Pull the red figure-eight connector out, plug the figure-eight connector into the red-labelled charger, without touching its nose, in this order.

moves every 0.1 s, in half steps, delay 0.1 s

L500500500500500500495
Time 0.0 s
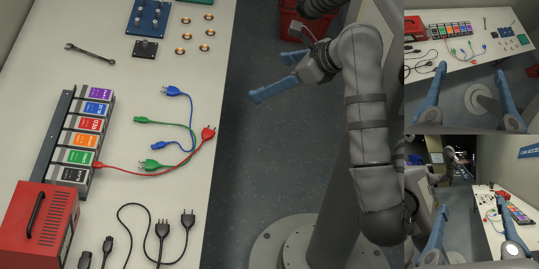C548 R576749631481507402403485518124e614823688 L558753523445573541554493584124e610760435

L490506501
L474514503500500500485
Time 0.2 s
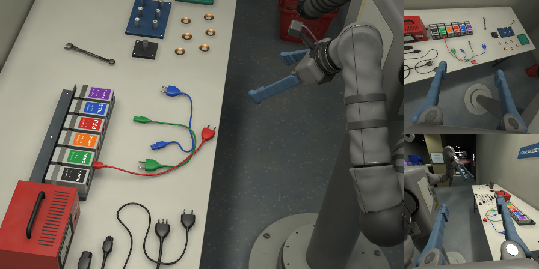C548 R576749631481507402403485518124e614823688 L558754523445573541554493584124e610761435

L450528503500498500500
L428540504500496502487
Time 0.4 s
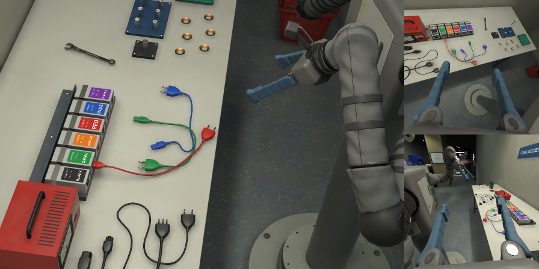C548 R576749631481507402403485518124e614823688 L554756523446573541553493584109e609762436

L412554506500494502500
L400568505500490504488
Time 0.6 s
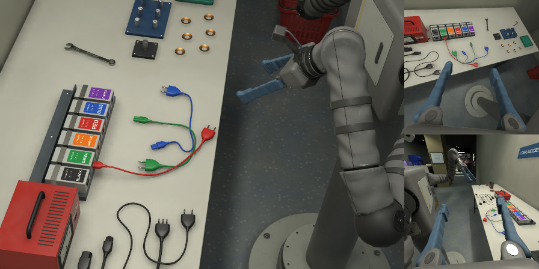C548 R576749631481507402403485518124e614823688 L547760524445573540552493585097e607765437

L394578503498488504500
L394584501498486504488
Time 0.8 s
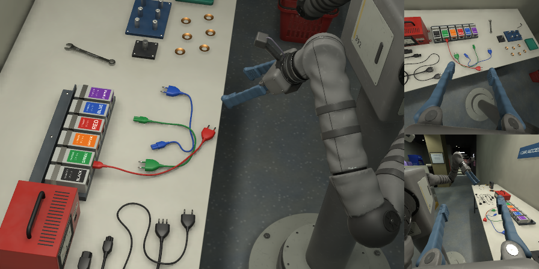C548 R576749631481507402403485518124e614823688 L538767524443573538549493587085e605768439

L394586499498484506500e476556531
L396588499500482506488
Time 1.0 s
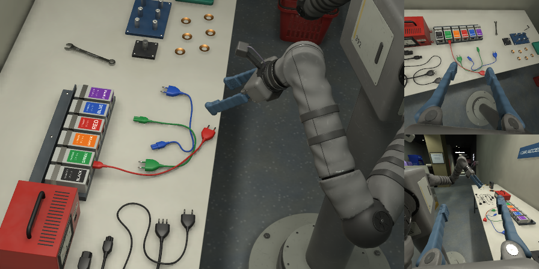C548 R576749631481507402403485518124e614823688 L528774524441573535546494589074e603773442

L398592499498482506500
L400592497498480506487
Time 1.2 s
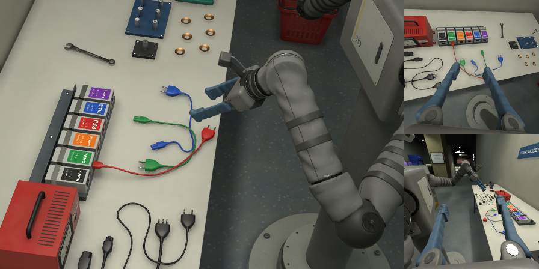C548 R576749631481507402403485518124e614823688 L519782524438572532541495591062e601778445

L400594497498480506500
L402594495498480508495e480538533
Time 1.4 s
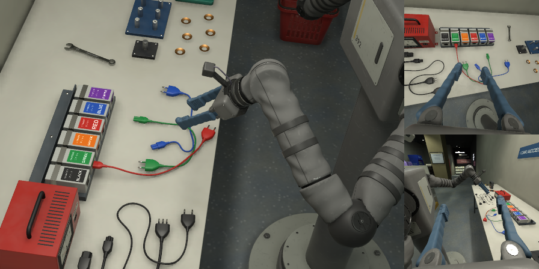C548 R576749631481507402403485518124e614823688 L510790524436571527536496593049e599782449

L402596495498478508500e479522527
L402594493498478508500e476516531
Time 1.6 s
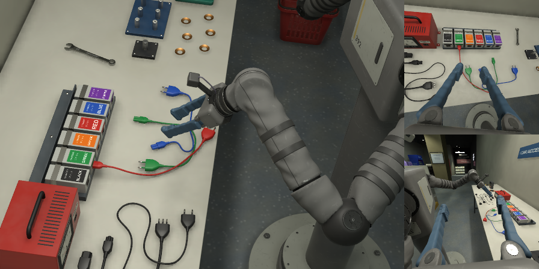C548 R576749631481507402403485518124e614823688 L502799524433571523530498595045e597785451

L402594493498478508500e472514535
L404594493498480506500e468514538
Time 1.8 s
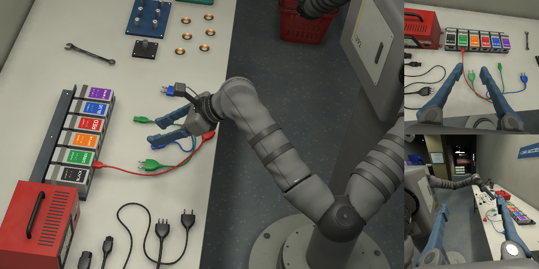C548 R576749631481507402403485518124e614823688 L493807523430569518524499597045e594786455

L410588495500482506500e466502536
L420578498500484506500e464492534
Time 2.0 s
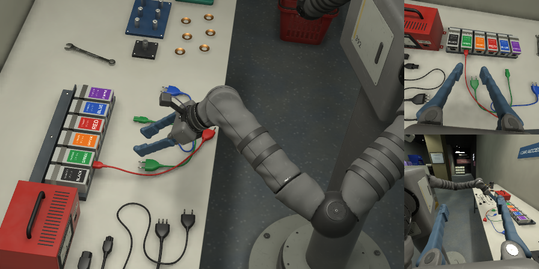C548 R576749631481507402403485518124e614823688 L485816523429569514518499598045e591786458

L434562499e470492531
L450548499500494504500e477500529
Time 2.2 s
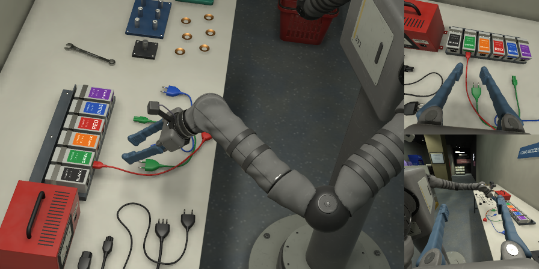C548 R576749631481507402403485518124e614823688 L478822523427568511514500599045e588785461

L466532500500496502500
L478520501
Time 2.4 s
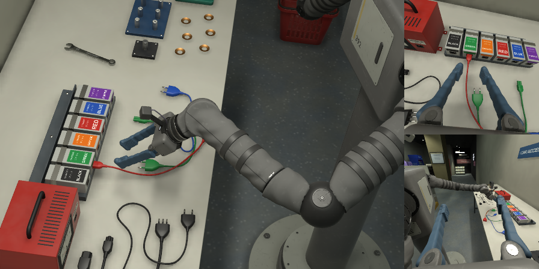C548 R576749631481507402403485518124e614823688 L475825523427567510513500599045e587786463

L488510501
L494506500
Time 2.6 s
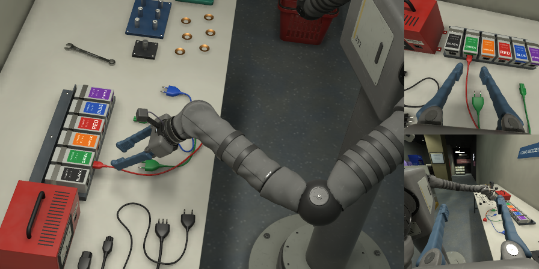C548 R576749631481507402403485518124e614823688 L474826523427567509513500599045e586786464

hold
hold
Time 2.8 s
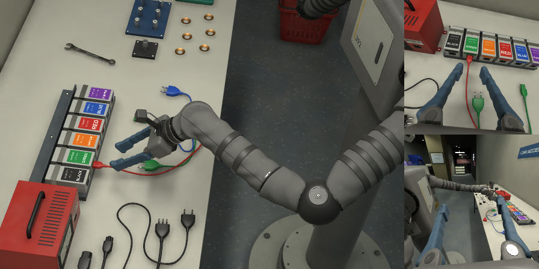C548 R576749631481507402403485518124e614823688 L473827523427567509513500599045e586786464

hold
L484512497500500500496
L468524494500498500491
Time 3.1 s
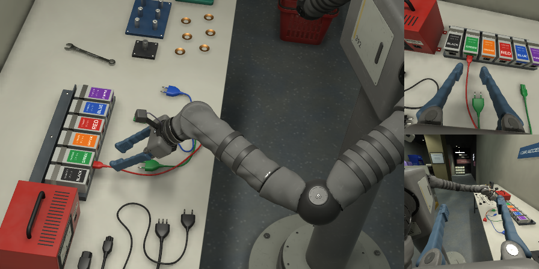C548 R576749631481507402403485518124e614823688 L473827523426567509513500599045e586787465

L454536494
L452538496500498500500
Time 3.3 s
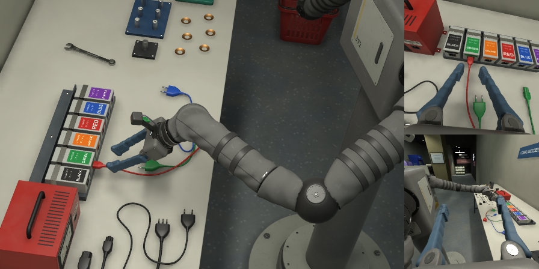C548 R576749631481507402403485518124e614823688 L469830523427567509512500599036e584788468

L458534496
L468526498
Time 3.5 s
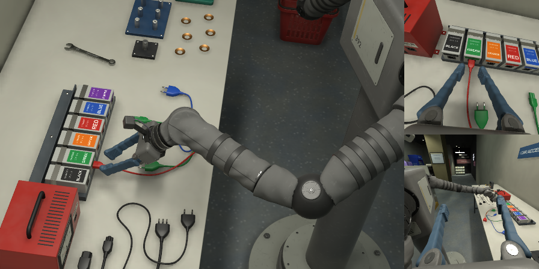C548 R576749631481507402403485518124e614823688 L465834522427567509512500599036e583789471

L480516501
L488510501
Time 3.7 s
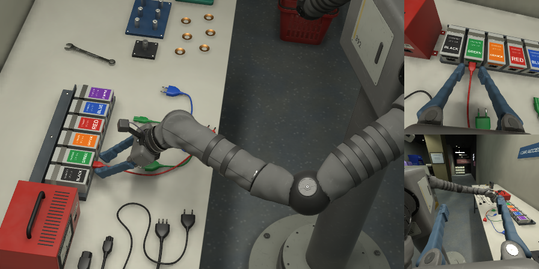C548 R576749631481507402403485518124e614823688 L463835522427567509512500599036e582789472

hold
hold
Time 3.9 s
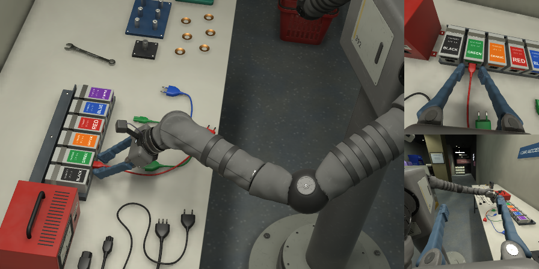C548 R576749631481507402403485518124e614823688 L462836522427567509512500599036e581789474

hold
L500500498500500500464
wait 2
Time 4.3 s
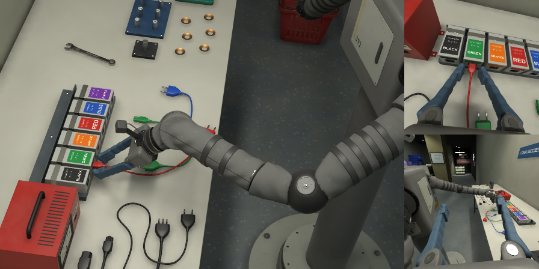C548 R576749631481507402403485518124e614823688 L462836522427567509512500599036e581789474

hold
hold
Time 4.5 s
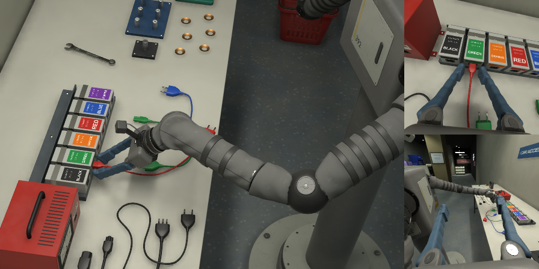C548 R576749631481507402403485518124e614823688 L462836522427567509512500599024e581789474

hold
L500500500
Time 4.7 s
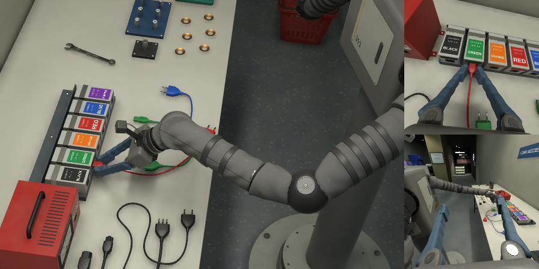C548 R576749631481507402403485518124e614823688 L462836522427567509512500599018e581789474

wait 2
L506500498
L512500499
L522500497
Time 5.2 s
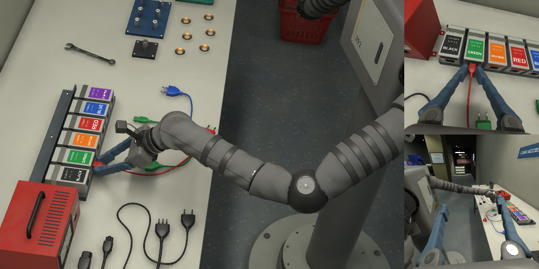C548 R576749631481507402403485518124e614823688 L462836522426567509512500599017e582790474

L530500498
L536502498
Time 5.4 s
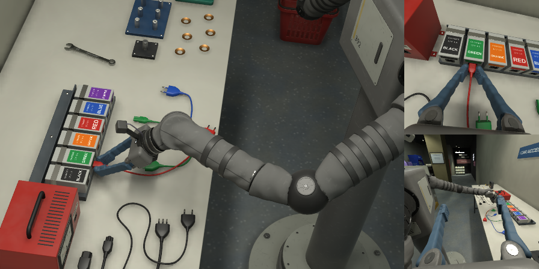C548 R576749631481507402403485518124e614823688 L463836522426567509512500599018e583790472

L536500498
L528496507e509492480
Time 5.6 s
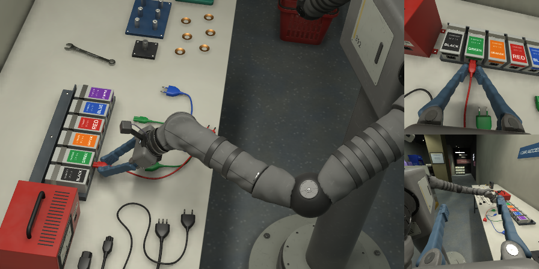C548 R576749631481507402403485518124e614823688 L465836522426567508511500599017e584790471

L521490523e495476488
L516484549e478458499
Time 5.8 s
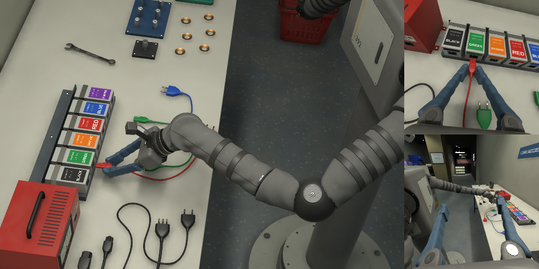C548 R576749631481507402403485518124e614823688 L469836522426567509511500599017e585789468

L512486573e463444514
L511490595e450432532
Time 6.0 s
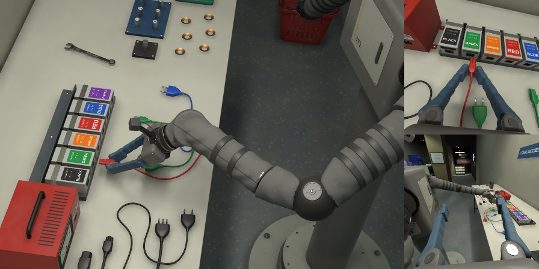C548 R576749631481507402403485518124e614823688 L470834527426567509511500599017e582785469

L513498603e446430545
L511506597e451440552
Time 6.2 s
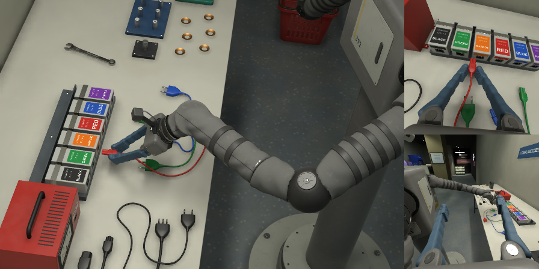C548 R576749631481507402403485518124e614823688 L471833536426567509511500599017e577779473

L508512581e459456552
L501514556e474476541
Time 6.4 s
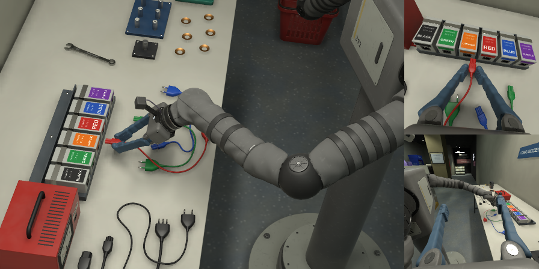C548 R576749631481507402403485518124e614823688 L472834544426567508511500599017e573774478

L496512536e484492531
L493508518e491500520
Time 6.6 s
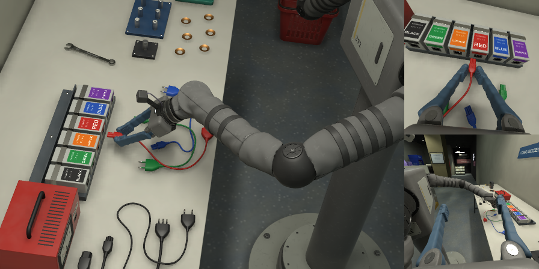C548 R576749631481507402403485518124e614823688 L472835548426567508511500599017e572773479

L490504509e495502514
Le498500508
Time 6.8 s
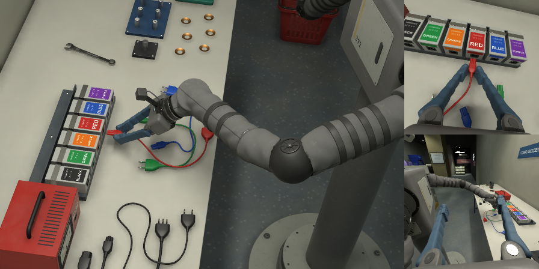C548 R576749631481507402403485518124e614823688 L472836550427567508511500599017e571773482

L492500502
hold
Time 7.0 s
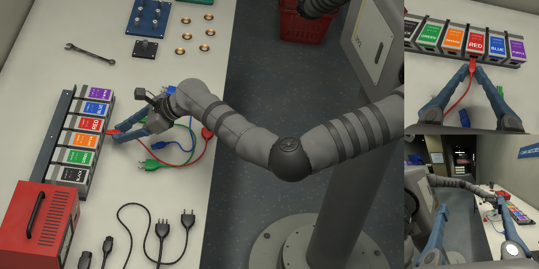C548 R576749631481507402403485518124e614823688 L471836550427567509511500599017e571773482

hold
hold
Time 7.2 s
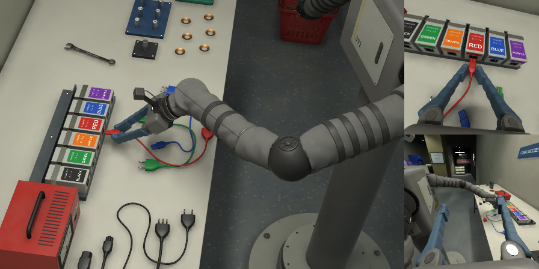C548 R576749631481507402403485518124e614823688 L470836551427567509512500599017e571773483

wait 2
L496498500
L492498500
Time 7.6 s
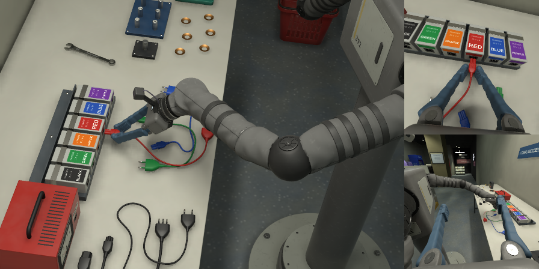C548 R576749631481507402403485518124e614823688 L470836551427567509512500599017e571773483

L488498501
L486500501
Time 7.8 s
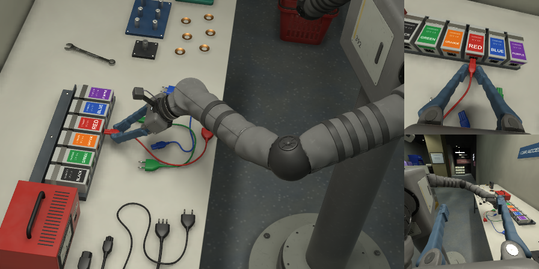C548 R576749631481507402403485518124e614823688 L470836551427567509512500599017e571773483

L484500503
L480500503
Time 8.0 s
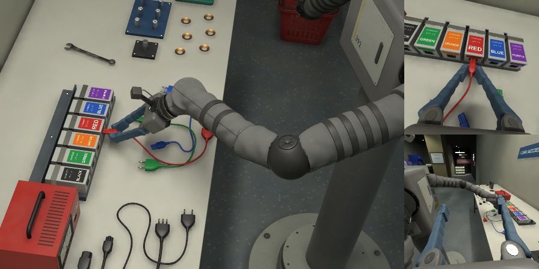C548 R576749631481507402403485518124e614823688 L468836551427567509512500599017e570773485

L476500503
L472500503
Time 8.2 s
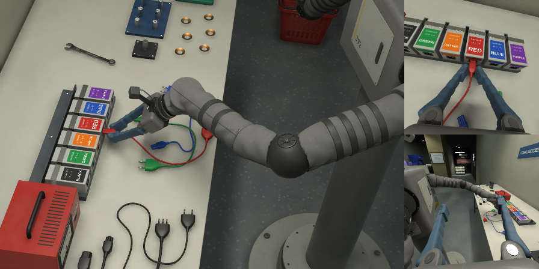C548 R576749631481507402403485518124e614823688 L467836551427567509511500599017e570773485

L474500503500500502500
L474500503
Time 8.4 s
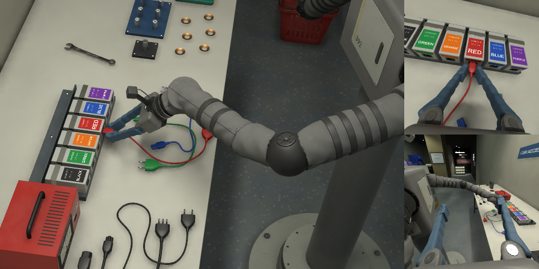C548 R576749631481507402403485518124e614823688 L466836551427568508511500599017e569773487

L480500501
L488500499
